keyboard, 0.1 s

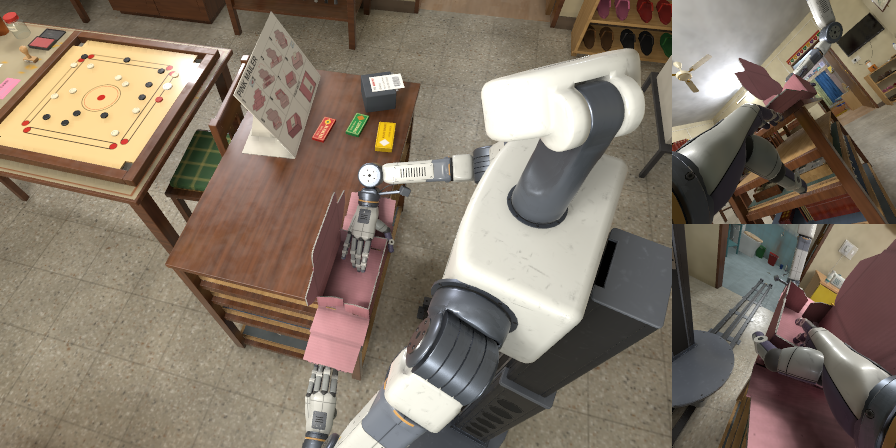R 31 1144 634, 10 97 -24, -38 -18 -91, 61, tips 79 57 92, 26 143 97, 4 124 124, -13 115 119, -39 123 85. L -87 1216 278, 13 56 82, -9 83 -56, 96, tips 15 12 123, 21 -106 124, 4 -106 125, -13 -107 121, -28 -104 102. Base. Camera 1965, -5 84 54, 100 7 0

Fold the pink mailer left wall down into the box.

R> x15
